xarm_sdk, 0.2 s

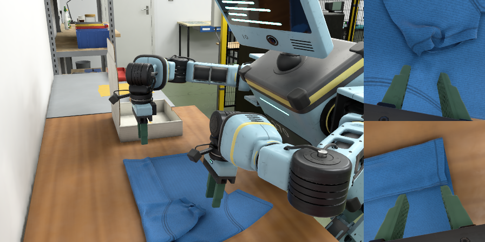R 556 -148 109, 0 0 -100, -1 -100 0, 45. L 421 143 39, 15 0 -99, 0 -100 0, 38. Base. Camera 722 897 561, -26 -90 -35, -96 27 0
right.set_servo_cartesian([555.8, -148.1, 109.2, -180.0, 0.2, -0.3])
right.set_gripper_position(350)
left.set_servo_cartesian([421.0, 143.2, 38.9, -179.9, -8.4, 0.0])
left.set_gripper_position(296)
base.move(0.0, 0.0, 0.0)

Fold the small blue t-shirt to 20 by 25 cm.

right.set_servo_cartesian([555.4, -148.0, 109.4, -180.0, 0.2, -0.3])
left.set_servo_cartesian([420.6, 143.2, 39.1, -179.9, -8.4, -0.1])
base.move(-17.3, 0.0, 0.0)
